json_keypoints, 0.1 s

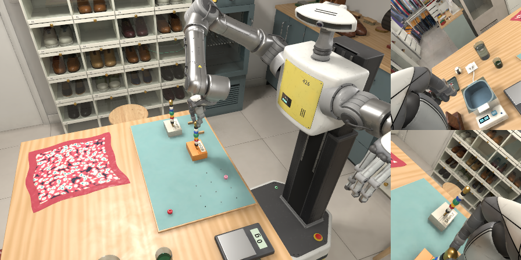R 529 -79 173, 0 0 -100, 10 -99 0, 5, tips 16 35 134, 17 63 135, 7 49 67, -11 47 60. L 399 546 416, 0 0 -100, -100 0 0, 104, tips 9 10 133, 25 -112 135, 6 -113 135, -11 -113 131. Base. Camera 911 792 888, -31 -72 -62, -92 40 -1
{"right": {"points": [528.3, -79.1, 292.8, 527.6, -66.5, 172.8, 530.1, -91.3, 172.8], "thumb": [16.0, 34.8, 134.1], "index": [17.0, 63.2, 135.4], "middle": [7.4, 48.6, 67.5], "ring": [-10.9, 46.7, 60.4]}, "left": {"points": [399.0, 546.4, 535.6, 336.8, 546.3, 415.7, 460.5, 546.3, 415.4], "thumb": [8.8, 9.9, 133.1], "index": [24.9, -112.5, 134.8], "middle": [6.5, -112.6, 135.3], "ring": [-11.4, -113.3, 131.3]}, "base": [0.0, 0.0, 0.000]}

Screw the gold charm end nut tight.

{"right": {"points": [527.6, -77.9, 292.0, 531.8, -68.9, 172.0, 524.3, -87.4, 172.0], "thumb": [16.7, 49.9, 129.1], "index": [19.0, 48.4, 130.3], "middle": [7.4, 48.5, 67.3], "ring": [-10.9, 46.8, 60.4]}, "left": {"points": [398.7, 546.4, 535.5, 336.7, 546.3, 415.6, 460.4, 546.3, 415.4]}, "base": [0.0, 0.1, 0.000]}
